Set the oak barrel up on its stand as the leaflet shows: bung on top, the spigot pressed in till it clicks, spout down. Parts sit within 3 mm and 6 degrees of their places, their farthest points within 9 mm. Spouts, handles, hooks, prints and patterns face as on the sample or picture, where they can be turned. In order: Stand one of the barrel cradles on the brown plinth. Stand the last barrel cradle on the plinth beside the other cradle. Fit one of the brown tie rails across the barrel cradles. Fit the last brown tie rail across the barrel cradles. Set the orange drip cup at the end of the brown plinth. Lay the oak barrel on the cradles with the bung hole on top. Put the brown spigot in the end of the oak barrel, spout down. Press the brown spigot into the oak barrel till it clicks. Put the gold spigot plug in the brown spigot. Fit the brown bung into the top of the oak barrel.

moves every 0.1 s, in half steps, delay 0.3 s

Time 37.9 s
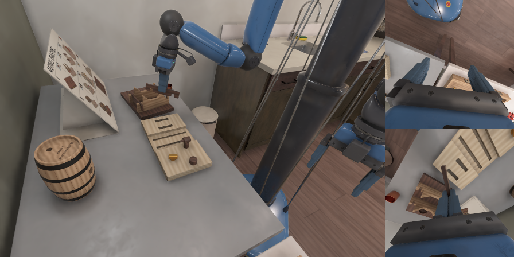C539 R478592423486599495479492403007e559562442 L594593326491599492566500425094e657556382

R487480559493536505500
R487488557492534503500
R489506555492534501500
R491526553490534499500
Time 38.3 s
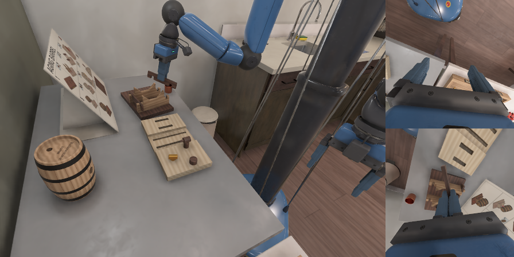C539 R476587436483598495453487412007e559562443 L594593326491599492566500425094e657556382

R497546552488532497500
R504556549488530495500
R505560537490524495500
R504558524492516495500
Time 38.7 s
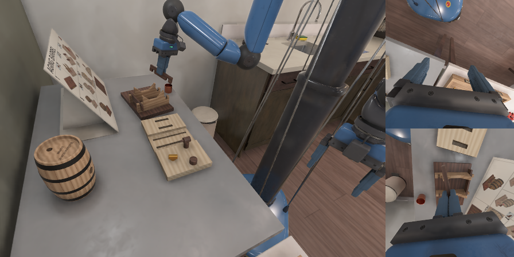C539 R474590448481598492433481429007e559562444 L594593326491599492566500425094e657556382

R499548510496508498500
R496536500498504500500
R496524498
R496514498
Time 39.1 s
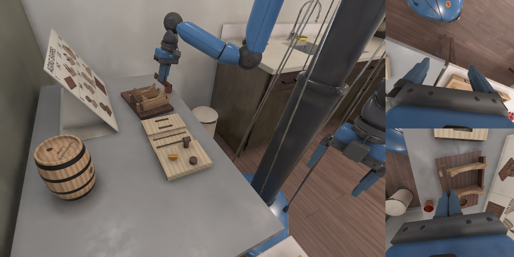C539 R474603455483598488421479442007e560562444 L594593326491599492566500425094e657556382

hold
hold
hold
R500502498
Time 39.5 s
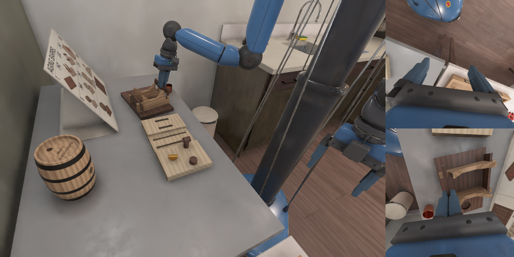C539 R473608455483598487421479443007e560562444 L594593326491599492566500425094e657556382

R500506496502498498500
R500510496
R498510498500498500500
R500510500
R500510500
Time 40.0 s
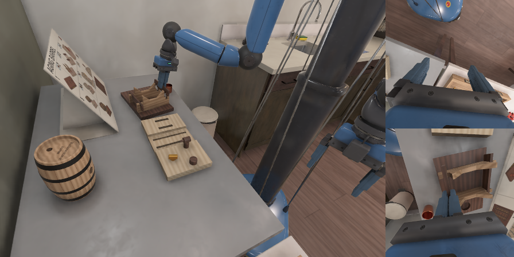C539 R473609454484598488421480442007e560562444 L594593326491599492567500425094e657556382

R500512500
R500512500
R500512502
R500516500502500498500
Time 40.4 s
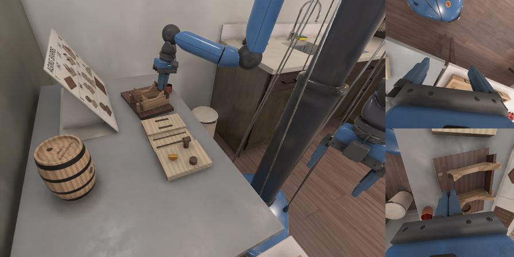C539 R473611454483598488422479441007e560562444 L594593326491599492566500425094e657556382

R500520500505500494500
R498518502505500492500
R498520504505500492500
R499522506507500493500
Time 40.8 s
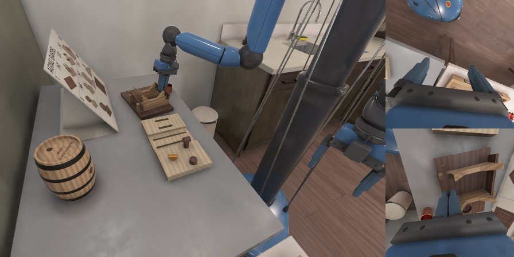C539 R474613454484598489422480441007e560562444 L594593326491599492567500425094e657556382

R501522506507500491500
R499522506507502491500
R500524502507500491500
R498522502507500493500
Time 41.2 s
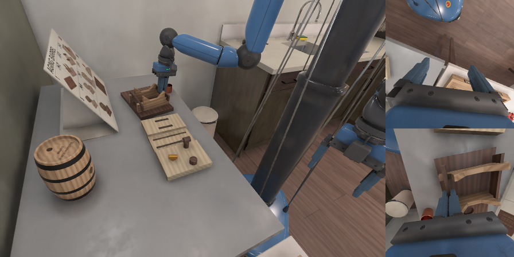C539 R473615454488599492421486440007e558562444 L594593326491599492567500425094e657556382

R498522500505500494500
R498520500505500494500
R500522500507500491500
R500522502507500491500
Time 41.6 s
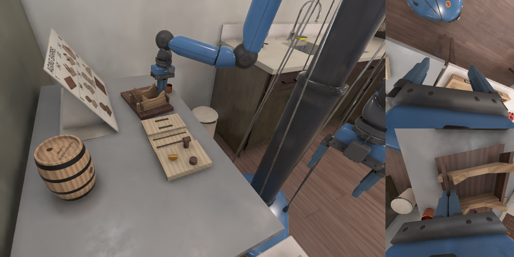C539 R473617455495600496420494440007e555562445 L594593326491599492566500425094e657556382

hold
hold
hold
R500522502
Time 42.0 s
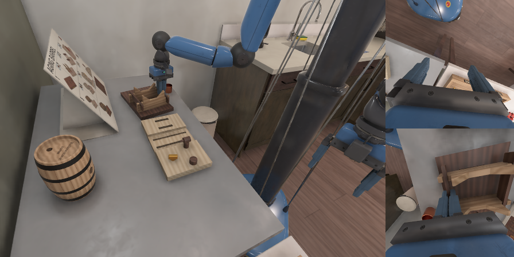C539 R473617455499600500420499440007e552561445 L595593326491599492566500425094e657556382

R498524504
hold
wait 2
R495522508
R493520509
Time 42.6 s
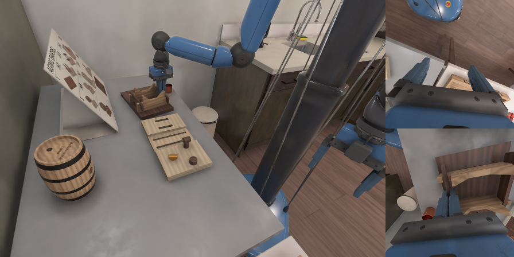C539 R473617455499600500420500440007e552561445 L595593326491599492567500425094e657556382

hold
hold
hold
R498510504
R500502500500500498520
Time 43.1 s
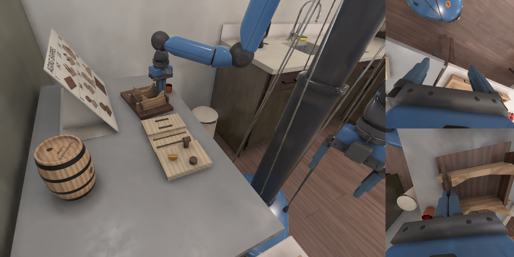C539 R473617455499600500420500440007e551561445 L595593326491599492567500425094e657556382

R502500500
hold
hold
hold
hold
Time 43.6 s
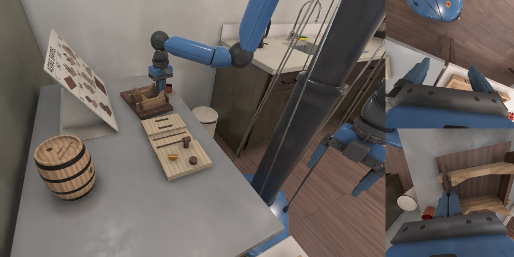C539 R473617455500600500420500440007e552561445 L593593326491599492566500425094e657556382

hold
R498494500
R498484500500500502500
R500466500502500504500
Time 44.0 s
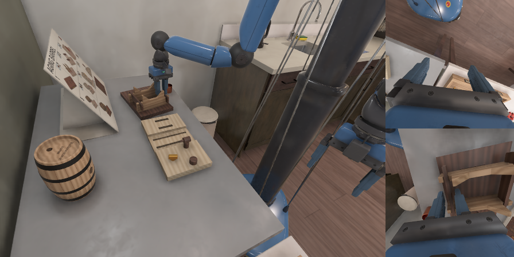C539 R473617455500600500420500440027e552561445 L594593326491599492566500425094e657556382

R502452500502500504500
R502440502500500504500
R503436508500498504540
R506444527500498504540
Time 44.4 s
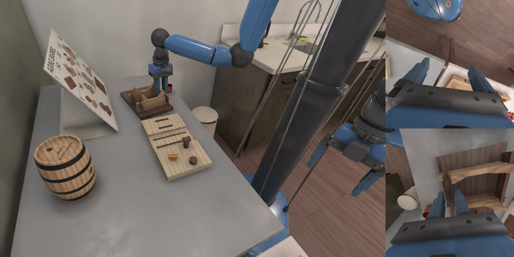C539 R473612455498600501420499440027e553561445 L594593326491599492567500425094e657556382

R510458547500498502540
R518476570500496500540
R522492586502494498535
R524510593502490498500
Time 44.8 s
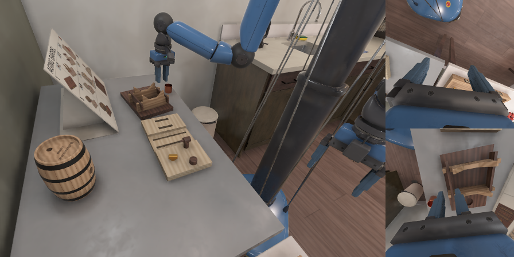C539 R474599459495600501421496439028e553561445 L594593326491599492566500425094e657556382

R524526589502488496500
R516546566503484494500
R506562541501482494500
R497568514500482496500
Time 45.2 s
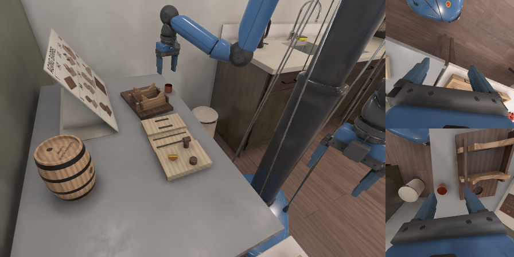C539 R478599478496600501424497435070e552561448 L594593326491599492566500425094e657556382

R492562497500486496500
R495546491500492498500
R496528496500496500500
R500514498
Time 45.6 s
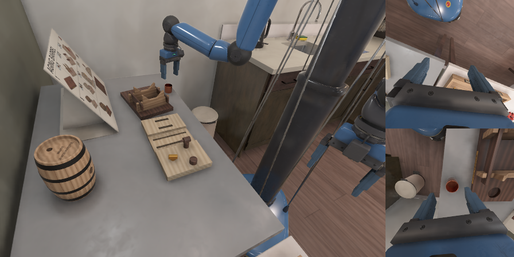C539 R479612485500600500433500425070e551561449 L594593326491599492567500425094e657556382

hold
hold
hold
hold
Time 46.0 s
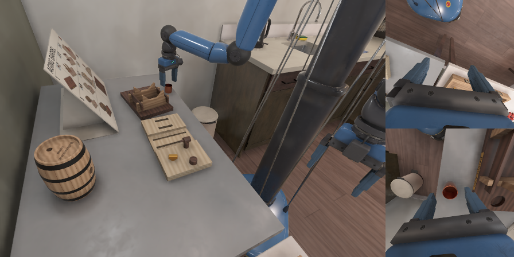C539 R479617484500600500436500424070e551561449 L594593326491599492566500425094e657556382

R500504498
R500510500
R500512500
R498510500
R498510500
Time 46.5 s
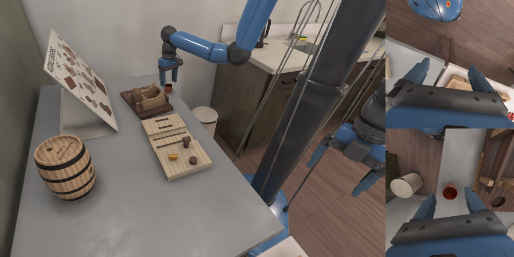C539 R479619484500600500435501424070e551561449 L594593326491599492566500425094e657556382

R500510500
R500512500
R500512500
R500510500
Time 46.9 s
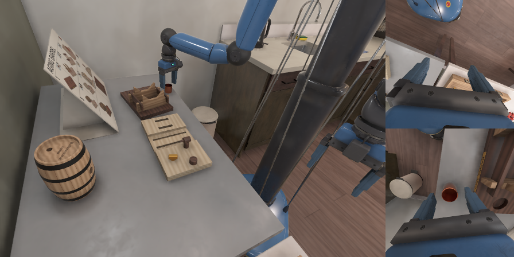C539 R479621484500600500435500424070e550561449 L594593326491599492566500425094e657556382

R500510500498500500500
R500508500
R500504500
hold
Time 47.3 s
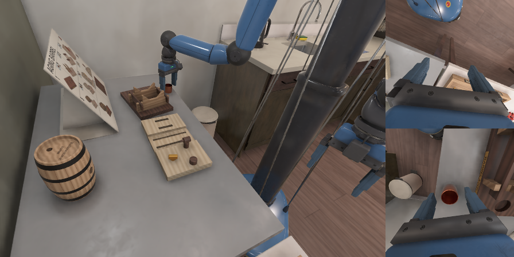C539 R479624484500600500435500424070e550561450 L594593326491599492567500425094e657556382

hold
R500498500500500500463
hold
hold
R500500500
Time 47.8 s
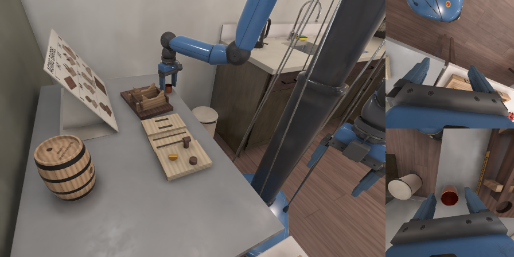C539 R479624484500600500435500424070e550561450 L594593326491599492567500425094e657556382

hold
hold
hold
R500500500500500500492
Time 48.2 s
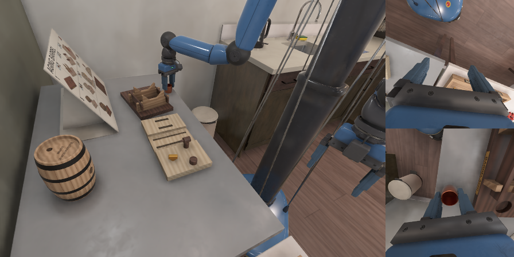C539 R478624484500600500435500424039e550561450 L594593326491599492566500425094e657556382

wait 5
R500496500
R500492500
R500482500
R502472500
R504462504502502500500
R503454510502504502500
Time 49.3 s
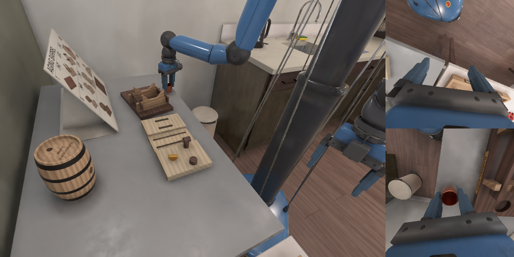C539 R478622484500600500435500424039e550561450 L594593326491599492567500425094e657556382

R503450516504506502500
R504454520504508500500
R504466518502506500500
R505476514502504500500
